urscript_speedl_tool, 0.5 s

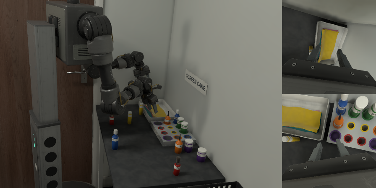R 125 673 1563, 33 91 26, 61 0 -79, 47. L 73 598 1850, 33 94 9, 91 -35 23, 55. Base. Camera 797, 3 34 94, 100 -7 0

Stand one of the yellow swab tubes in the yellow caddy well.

speedl(in_tool([-0.106, -0.104, -0.033, 0.17, 0.00, -0.38]), a=5) # right
rq_move(147) # right
speedl(in_tool([0.000, 0.000, 0.000, 0.00, 0.00, 0.00]), a=5) # left
rq_move(127) # left
set_base([0.000, 0.000, 0.000])
